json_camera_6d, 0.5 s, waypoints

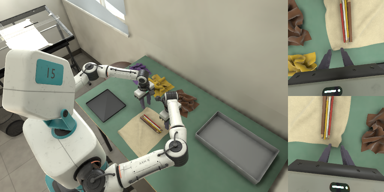R 156 175 1117, 8 65 76, 73 -56 40, 40. L 14 59 1229, 7 65 76, -73 55 -40, 40. Base. Camera 1025, -7 -65 -76
{"right": {"position": [0.156, 0.175, 1.117], "rotation": [-0.681, -0.522, 0.514, 0.728, -0.558, 0.398], "gripper": 0.040}, "left": {"position": [0.014, 0.059, 1.229], "rotation": [0.677, 0.525, -0.515, -0.732, 0.550, -0.402], "gripper": 0.040}, "base": [0.000, 0.000, 0.000]}

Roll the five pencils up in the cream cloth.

{"right": {"position": [0.157, 0.179, 1.122], "rotation": [-0.681, -0.521, 0.514, 0.728, -0.557, 0.399], "gripper": 0.040}, "left": {"position": [0.016, 0.062, 1.234], "rotation": [0.677, 0.522, -0.519, -0.731, 0.554, -0.398], "gripper": 0.040}, "base": [0.000, 0.000, 0.000]}
